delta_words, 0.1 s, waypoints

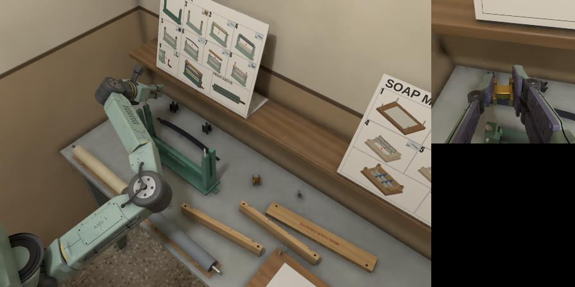R -236 858 1024, 41 57 71, 86 1 -51, 25. Base. Camera 1911, -1 75 66, 100 2 0

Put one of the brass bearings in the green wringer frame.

R left 24 up 20 near 21 tipnear 1 cw 7 tipright 1 close 25 B500501500
